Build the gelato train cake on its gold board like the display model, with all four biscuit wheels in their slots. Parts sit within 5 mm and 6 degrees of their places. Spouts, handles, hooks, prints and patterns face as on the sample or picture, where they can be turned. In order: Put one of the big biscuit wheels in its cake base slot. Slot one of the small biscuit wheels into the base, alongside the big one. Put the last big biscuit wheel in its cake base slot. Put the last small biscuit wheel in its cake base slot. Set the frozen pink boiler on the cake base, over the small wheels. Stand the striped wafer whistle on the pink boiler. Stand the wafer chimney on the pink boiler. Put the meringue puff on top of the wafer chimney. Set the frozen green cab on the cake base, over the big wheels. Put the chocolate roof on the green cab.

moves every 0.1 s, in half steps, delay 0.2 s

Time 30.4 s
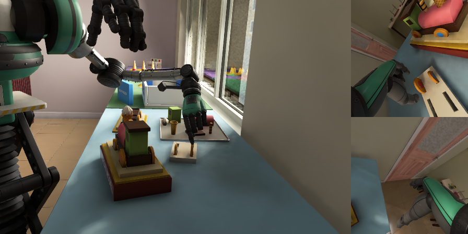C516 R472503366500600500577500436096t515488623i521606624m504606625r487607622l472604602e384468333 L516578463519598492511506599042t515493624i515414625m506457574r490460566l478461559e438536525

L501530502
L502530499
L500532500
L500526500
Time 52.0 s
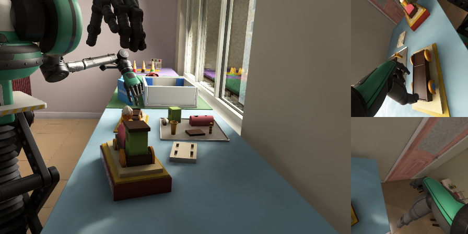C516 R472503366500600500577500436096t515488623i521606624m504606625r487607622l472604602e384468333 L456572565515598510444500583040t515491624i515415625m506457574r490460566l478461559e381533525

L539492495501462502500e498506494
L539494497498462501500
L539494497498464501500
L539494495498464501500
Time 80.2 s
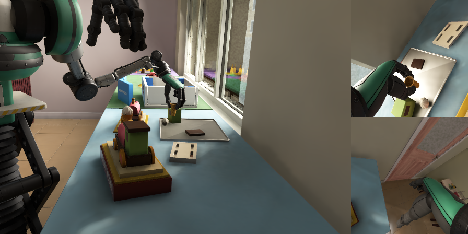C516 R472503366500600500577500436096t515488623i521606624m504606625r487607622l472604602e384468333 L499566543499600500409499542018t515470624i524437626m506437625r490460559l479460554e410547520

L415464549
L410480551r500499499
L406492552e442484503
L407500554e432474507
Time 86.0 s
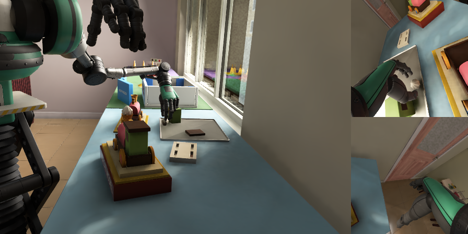C516 R472503366500600500577500436096t515488623i521606624m504606625r487607622l472604602e384468333 L492586551499600500466500594045t515483624i524423626m506423626r490460566l478461560e419535531

L500514500
hold
hold
hold
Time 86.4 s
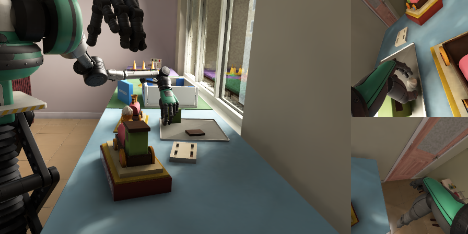C516 R472503366500600500577500436096t515488623i521606624m504606625r487607622l472604602e384468333 L492590551499600500466499594045t515483624i524423626m506423626r490460566l478461560e419536531

Lt500494500i500507500m500506500
Lt500489500i500512500m500512500
Lt500488500i500513500m500513500
Lt500489500i500507500m500508500
Lt500502500i500502500
Lt500496499i499504499m500502499r500500499
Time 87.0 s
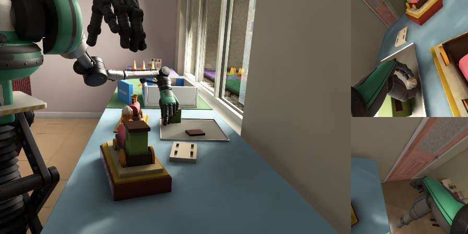C516 R472503366500600500577500436096t515488623i521606624m504606625r487607622l472604602e384468333 L492590551499600500466499594026t515475625i524433626m506434626r490460566l478461560e419536531

Lt500493498i499505498m500504498r500500497l500500497
Lm500503498l501500497
L500492500500498500500t501490498i499505499m500504499r500500497
L499480498500494500500r500500497l501499498
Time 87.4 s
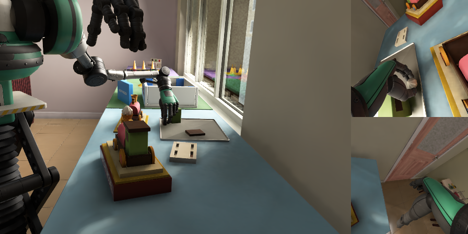C516 R472503366500600500577500436096t515488623i521606624m504606625r487607622l472604602e384468333 L492590551499600500466499594025t515475625i524435625m506435625r490460564l479460557e419536531

L497462499500488500500m500504499l500500498
L496444501499482498500r500500497l500500498
L491428505500476500500l500500498
L484418508500470500500
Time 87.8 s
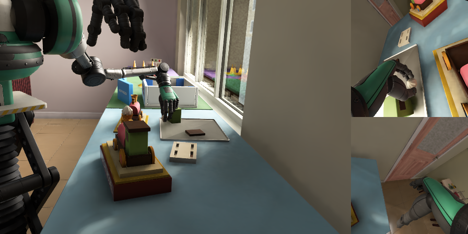C516 R472503366500600500577500436096t515488623i521606624m504606625r487607622l472604602e384468333 L492582551499600500458500591025t515475625i524435626m506435626r490460561l479460555e416536531

L473414514500468500500r500499498l500499498
L458420519500466500500
L443436526498466501500
L432454535498466501500r499498499
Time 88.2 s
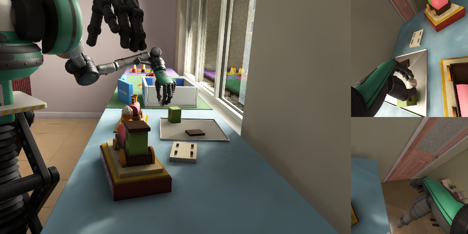C516 R472503366500600500577500436096t515488623i521606624m504606625r487607622l472604602e384468333 L486564554500600500438499578025t515475625i524435626m506435626r490460558l478459553e407535531

L422474538500466500500
L417490540500468500500
L418498539501470502500
L426500537499470503500
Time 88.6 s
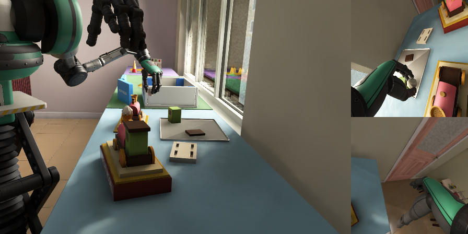C516 R472503366500600500577500436096t515488623i521606624m504606625r487607622l472604602e384468333 L467557563500600500418500558025t515475625i524435626m506435626r490458557l478459552e394537528

L438500530498476501500
L453502523500482500500
L469500515501488502500
hold
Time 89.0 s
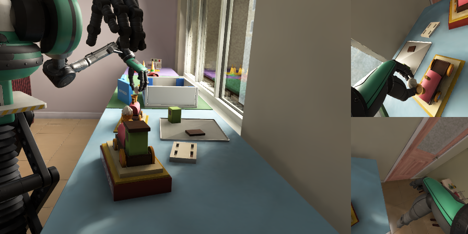C516 R472503366500600500577500436096t515488623i521606624m504606625r487607622l472604602e384468333 L456557569500600499410500544025t515475625i524435626m506435626r490458557l478459552e385537524

L498500501
hold
L500500500
L500504500
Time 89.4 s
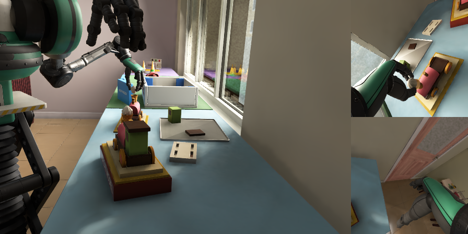C516 R472503366500600500577500436096t515488623i521606624m504606625r487607622l472604602e384468333 L454558569499600500409499542025t515475625i524435626m506435626r490458557l478459552e384537524

L504514499502500499500
L504522499
L502524499
L500518500
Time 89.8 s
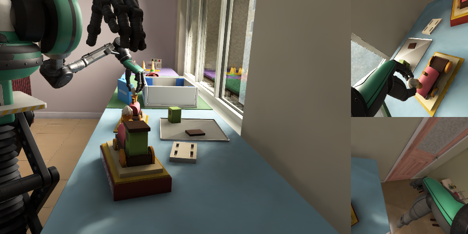C516 R472503366500600500577500436096t515488623i521606624m504606625r487607622l472604602e384468333 L455560569499600500409499542025t515475625i524435626m506435626r490458557l478459552e384538523

L500508500
hold
hold
Lt501496499i500503499m500502499
L500498500t501500500i500500501m500501500
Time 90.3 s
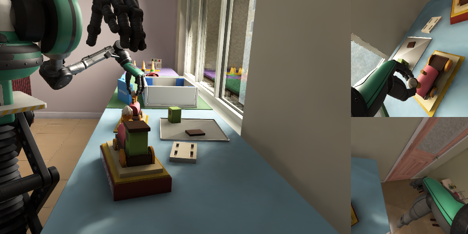C516 R472503366500600500577500436096t515488623i521606624m504606625r487607622l472604602e384468333 L455563569499600500409499542025t515475625i524435626m506435626r490458557l478459552e384539522

Lt500501500i500499500m500499500
Lt500501500i500498500m500498500
Lt499502500i500498499m500497500
Lt500503500i500497500m500497500
Lt500507500i500491500m500491500r500501502l500501502
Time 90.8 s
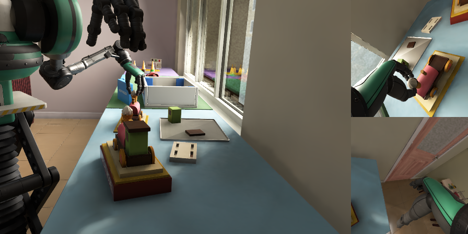C516 R472503366500600500577500436096t515488623i521606624m504606625r487607622l472604602e384468333 L455562569499600500409499542029t515477625i524433626m506433626r490458557l478459552e384539522

L500498500t500512500i500486500m500487500r500503504l501502503
L502486499500498500500t500514499i500485499m500484499r500502506l501501505
L504468501500496500500t500509499
L519452500500488500500t500504500r500499503l500500503
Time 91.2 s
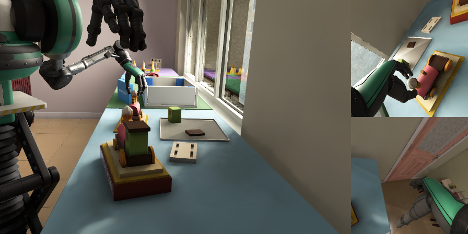C516 R472503366500600500577500436096t515488623i521606624m504606625r487607622l472604602e384468333 L455562569499600500409499542048t515486625i524422626m506423626r490460560l479461555e384538522

L539444497500476500500m500499500r500500502
L566452494500470500500r500500502l500500502
L587466493500466500500r500500502
L599482493500466500500
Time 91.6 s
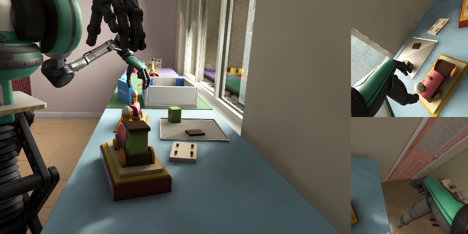C516 R472502366500600500577500436096t515488623i521606624m504606625r487607622l472604602e384468333 L461552569499600500405499530062t515492624i524415625m506415625r490460564l478461558e388537526

L601494492501466497500
L601508492501464497500
L597522491500464500500
L587542493500466500500
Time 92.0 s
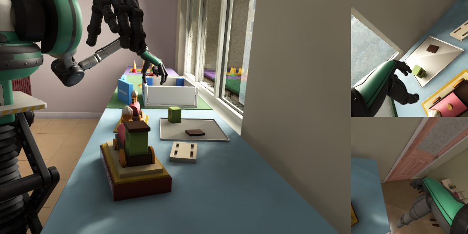C516 R472503366500600500577500436096t515488623i521606624m504606625r487607622l472604602e384468333 L485549567499600500400499501062t515492625i524415625m506415625r490460566l478461560e398537529

L575562495501466497500
L552574497501466497500
L531580498502470499500
L515570499502476499500
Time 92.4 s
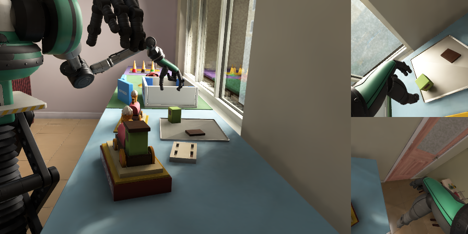C516 R472503366500600500577500436096t515488623i521606624m504606625r487607622l472604602e384468333 L501561566499600500403499476062t515492625i524415625m506415625r490460566l478461560e406540528

L504550499499484498500
L499526498499492498500
L500510500
hold
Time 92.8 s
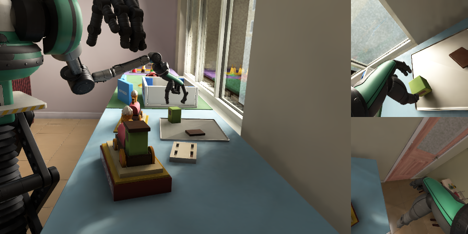C516 R472503366500600500577500436096t515488623i521606624m504606625r487607622l472604602e384468333 L503572565500600500407500463062t515492625i524415625m506415625r490460566l478461560e406544524

hold
L497514499501500502500
L497530499501498502500
L498538501
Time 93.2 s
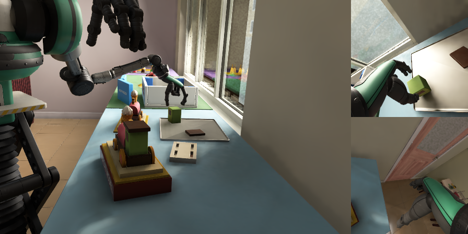C516 R472503366500600500577500436096t515488623i521606624m504606625r487607622l472604602e384468333 L503574565499600500407500463062t515492625i524415625m506415625r490460566l478461560e406544523

L498536501
L498522501
L500506500
hold
